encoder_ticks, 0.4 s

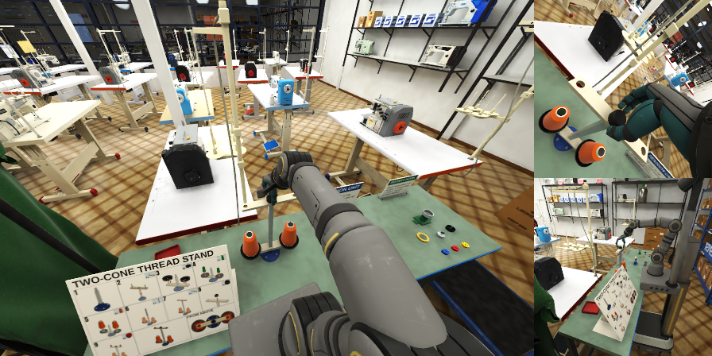R joints 10 -26 0 125 9 46 -14, 387 -24 359, -2 1 -100, 100 0 -2, 36, tips 13 15 104, 18 64 105, 3 64 105. Torso joints 573. Base. Camera 18 128 775, 72 -27 -64, -36 -93 0
2159,1753,2046,3471,2146,2567,1891,36,13,15,104,18,64,105,3,64,105,573,0,0,2048

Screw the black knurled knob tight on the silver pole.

1916,1936,1689,3302,2417,2866,1075,36,13,16,104,18,64,105,3,64,105,573,0,0,2048
